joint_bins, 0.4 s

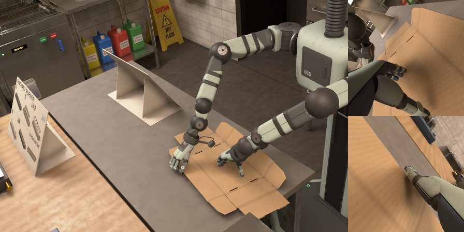R joints 95 17 42 68 25 12 -34, 649 -160 -6, 1 0 -100, 100 5 1, 0, tips 54 80 67, 19 57 82, 4 58 87, -11 55 83. L joints 103 12 40 83 5 -19 -84, 517 -6 38, -1 0 -100, -18 98 0, 81, tips 13 8 104, 18 -88 105, 3 -88 105, -11 -88 102. Torso joints 754. Base. Camera 1104 931 1090, -31 -76 -58, -87 46 -14

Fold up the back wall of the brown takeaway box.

134 128 129 130 137 119 130 0 128 128 128 128 128 128 128 128 128 128 128 128 114 119 121 111 127 127 125 255 128 128 128 128 128 128 128 128 128 128 128 128 128 128 128 128
